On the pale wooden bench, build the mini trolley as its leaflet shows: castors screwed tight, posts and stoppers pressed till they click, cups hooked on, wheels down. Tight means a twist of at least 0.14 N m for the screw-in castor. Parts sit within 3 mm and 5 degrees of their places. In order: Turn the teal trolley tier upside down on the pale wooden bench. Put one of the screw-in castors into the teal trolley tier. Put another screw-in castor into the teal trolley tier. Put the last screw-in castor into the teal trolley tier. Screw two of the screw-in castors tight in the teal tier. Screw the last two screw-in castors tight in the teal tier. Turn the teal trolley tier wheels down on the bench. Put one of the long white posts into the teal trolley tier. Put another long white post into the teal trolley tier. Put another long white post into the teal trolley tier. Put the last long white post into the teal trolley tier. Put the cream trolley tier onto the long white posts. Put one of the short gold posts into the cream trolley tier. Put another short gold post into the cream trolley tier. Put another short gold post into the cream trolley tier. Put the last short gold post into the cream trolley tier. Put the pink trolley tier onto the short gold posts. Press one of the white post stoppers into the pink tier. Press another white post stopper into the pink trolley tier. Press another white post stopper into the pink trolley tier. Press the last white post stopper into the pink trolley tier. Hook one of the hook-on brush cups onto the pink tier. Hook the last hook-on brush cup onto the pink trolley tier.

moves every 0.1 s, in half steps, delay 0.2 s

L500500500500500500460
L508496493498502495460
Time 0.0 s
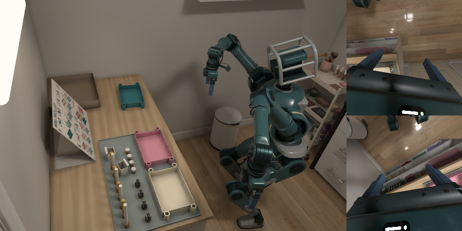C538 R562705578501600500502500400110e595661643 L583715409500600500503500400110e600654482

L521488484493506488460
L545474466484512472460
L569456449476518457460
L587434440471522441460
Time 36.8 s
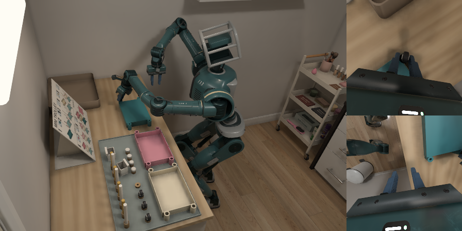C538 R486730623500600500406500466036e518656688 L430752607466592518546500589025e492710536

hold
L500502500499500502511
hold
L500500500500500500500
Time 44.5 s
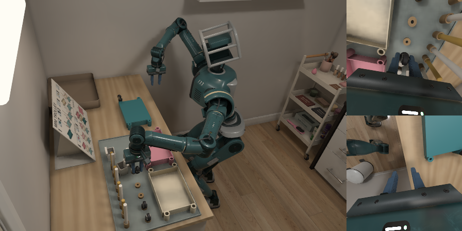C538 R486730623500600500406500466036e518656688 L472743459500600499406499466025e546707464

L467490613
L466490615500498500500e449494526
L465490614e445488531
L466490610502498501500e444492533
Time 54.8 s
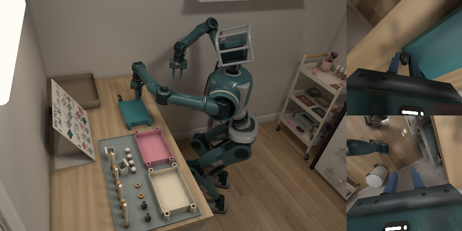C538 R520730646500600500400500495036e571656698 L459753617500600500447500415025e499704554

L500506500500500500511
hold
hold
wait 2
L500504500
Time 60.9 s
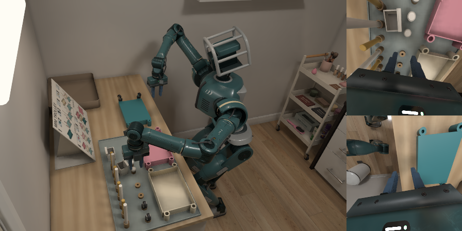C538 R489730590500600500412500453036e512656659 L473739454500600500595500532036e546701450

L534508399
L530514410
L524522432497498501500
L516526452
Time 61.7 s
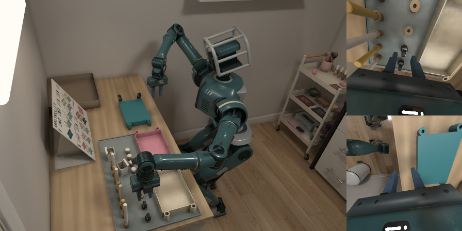C538 R489730590500600500412500453036e512656659 L484745421500600500594500533036e554703445

hold
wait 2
L500510500500500500495
L500520500
L500536500500498500500
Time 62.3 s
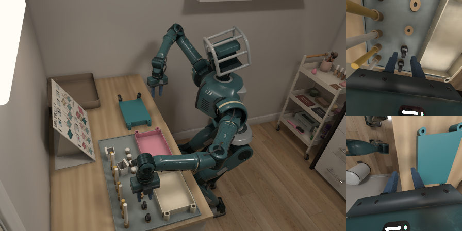C538 R489730590500600500412500453036e512656659 L484746421500600500594500533036e554704445

L498546499
L498546499
L500538500
L500526500
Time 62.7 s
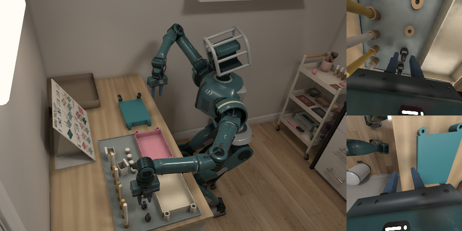C538 R489730590500600500412500453036e512656659 L484753421500600500594500533031e555706445

L500516500
hold
hold
hold
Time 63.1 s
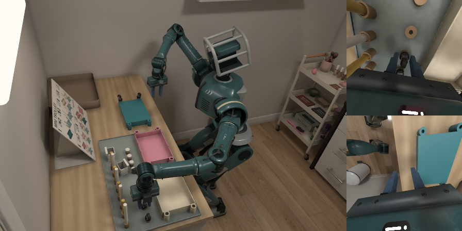C538 R489730590500600500412500453036e512656659 L484759421500600500594500534031e555708445

L500500500500500500469
hold
hold
hold
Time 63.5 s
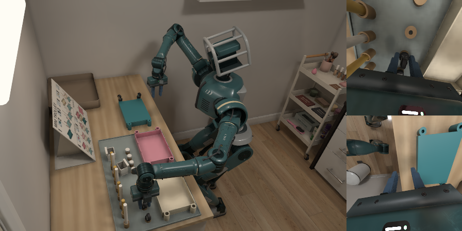C538 R489730590500600500412500453036e512656659 L484759421500600500594500534026e556708444

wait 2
L500492500
L499480502
L498462504
L499450506501496498500
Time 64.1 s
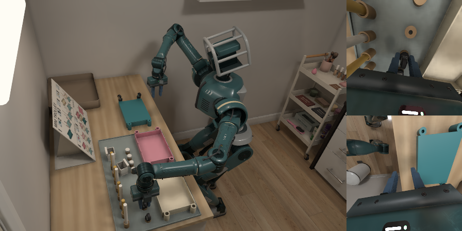C538 R489730590500600500412500453036e512656659 L484758421500600500594500534025e556708444

L494448522501484498500
L489454541500470500500
L483468567500454500500e495484502
L478480587500440500500
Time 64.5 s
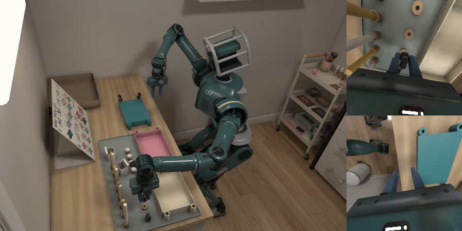C538 R489730590500600500412500453036e512656659 L483748424500600500591500541025e554705445

L475490601500430500500
L474496608503424499500
L473498611503422499500
L473498609503422499500
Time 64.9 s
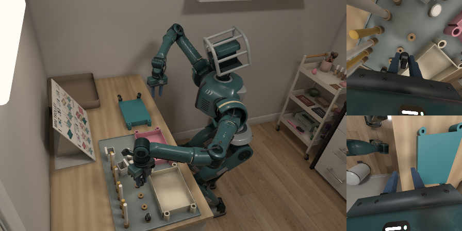C538 R489730590500600500412500453036e512656659 L479744442500600499565501576025e553703446

L473498609502424501500
L473498609502424501500
L473496611503422499500
L473496611501422498500e452490535
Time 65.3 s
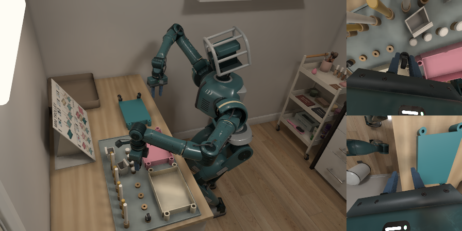C538 R489730590500600500412500453036e512656659 L473744465500600500516500599025e546703449

L473498609501422498500
L472496609500422500500
L472498609502422501500
L473496609502422501500
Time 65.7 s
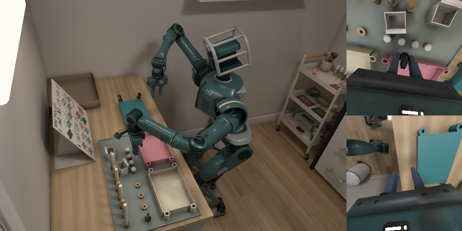C538 R489730590500600500412500453036e512656659 L467743488501600499462501592025e536702456

L473498609503422499500
L473496609501424498500
L473498609501424498500
L473496609500422500500
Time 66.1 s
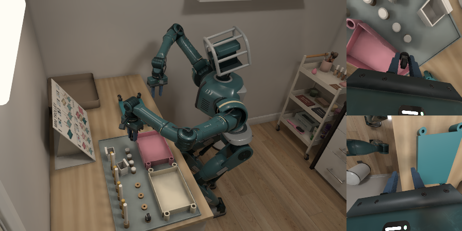C538 R489730590500600500412500453036e512656659 L461743511501600500419501558025e524701468

L474498608500422500500
L474498608500424500500
L475502601502428501500
L477508593502434501500
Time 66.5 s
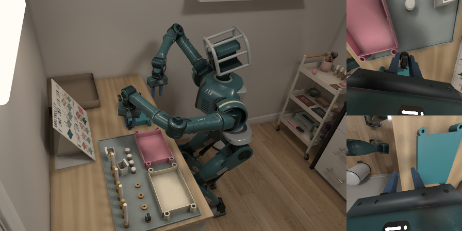C538 R489730590500600500412500453036e512656659 L456742533501600499400501507025e514699484

L484518570500450500500
L488524548500466500500
L493524523500482500500
L498520508
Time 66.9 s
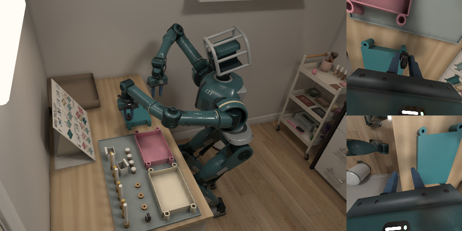C538 R489730590500600500412500453036e512656659 L452745551501600499406501466025e508699501

L500512500
L500504500
hold
hold
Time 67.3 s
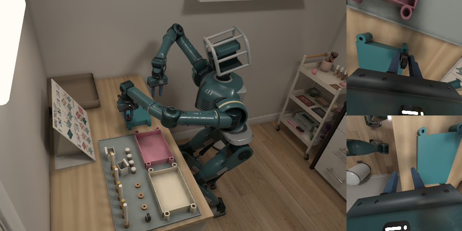C538 R489730590500600500412500453036e512656659 L451748552501600500408501461025e508701504

hold
L502502496502500501500
L503506493
L504508491
L505508494
L504506497
L501506498
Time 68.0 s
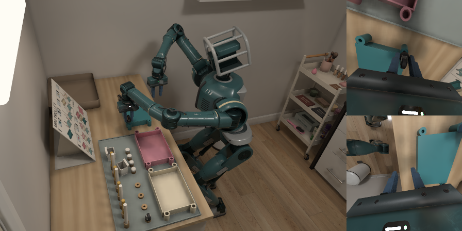C538 R489730590500600500412500453036e512656659 L452749551500600501408501461025e508702502

L498508499
L498510499
L500510500
L502508501
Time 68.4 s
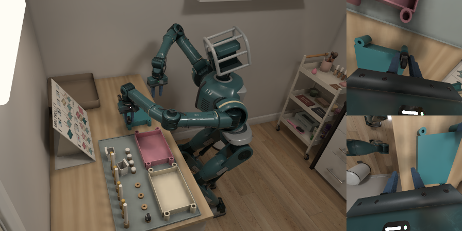C538 R489730590500600500412500453036e512656659 L452751551500600500408501461025e508703501

L500510500
hold
hold
L500504500500520500500
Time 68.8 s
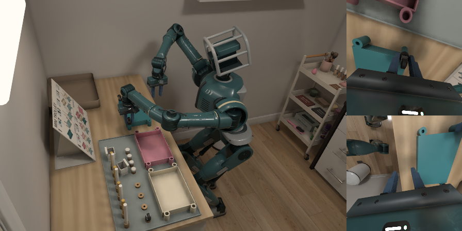C538 R489730590500600500412500453036e512656659 L452752551501600500408501461025e508703501

L500504500499558502500
L500506500501586503500
L498504499501596503500
L498504499499598502500
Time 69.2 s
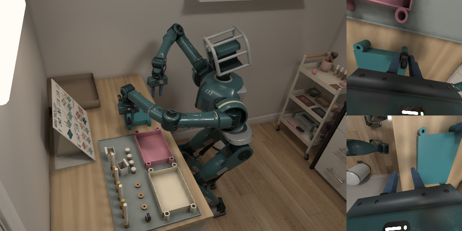C538 R489730590500600500412500453036e512656659 L452752551501600500403501478025e508703501

L498506499498600504500
L498504499500598504500
L498504499501598503500
L497504501501598503500
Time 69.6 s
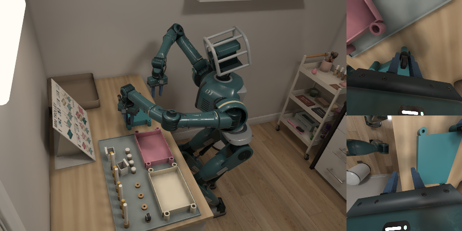C538 R489730590500600500412500453036e512656659 L452752551501600500411501545025e508703501

L497504501501598503500
L499504502501598503500
L499504502501596503500
L499504502501596503500
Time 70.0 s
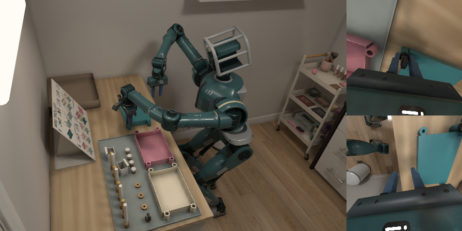C538 R489730590500600500412500453036e512656659 L452752551501600500461500592025e508703501

L499504502501598503500
L499504502501598503500
L499504502501596503500
L500504500500596500500
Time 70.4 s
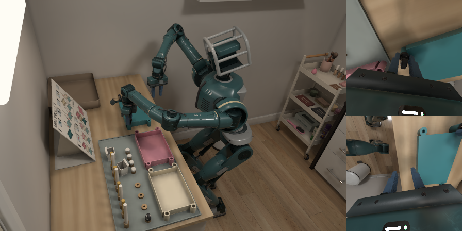C538 R489730590500600500412500453036e512656659 L452752551500600500529500596025e508703501

L502504501499598502500
L502504501499598502500
L502504501499598502500
L499504502499598502500
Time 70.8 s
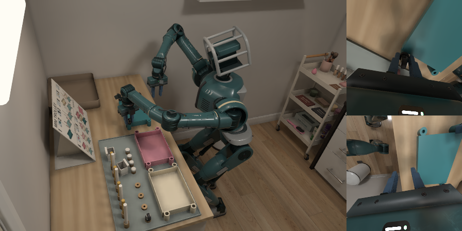C538 R489730590500600500412500453036e512656659 L452752551500600501583500556025e508703501

L499506502499598502500
L499504502499598502500
L500504500499596502500
L500504500499596502500
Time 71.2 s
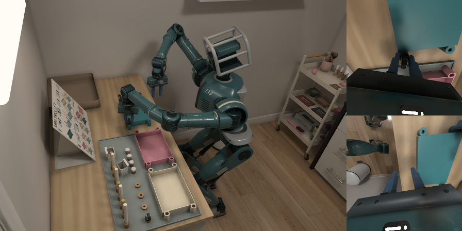C538 R489730590500600500412500453036e512656659 L452752551500600501599500489025e508704501

L502504501501596503500
L502504501501596503500
L500504500501598503500
L500502500499598502500
